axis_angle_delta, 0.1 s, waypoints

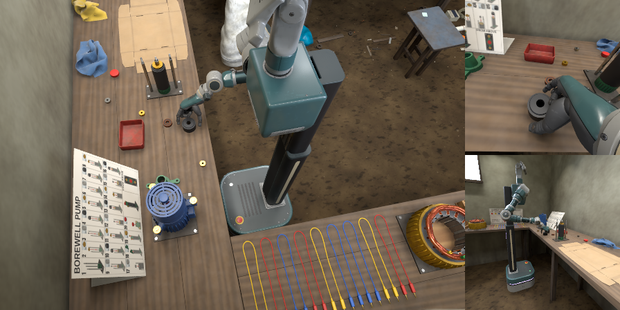R 305 -223 832, 15 48 -86, 95 -31 0, 53, tips 15 0 124, 15 93 126, 6 43 74, -10 40 66, -21 39 60. Base. Camera 309 526 2036, -12 -42 -90, -98 22 3

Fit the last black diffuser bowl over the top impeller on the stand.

position: 0.0 0.0 0.0; rotation: -0.04 -0.04 1.00 0.7; gripper: 4.5; thumb: 0.0 0.5 0.0; index: 0.0 -0.4 0.0; middle: 0.0 0.1 -0.1; ring: 0.0 0.0 0.0; little: 0.1 0.0 -0.1
base: 0.0 -0.1 0.0
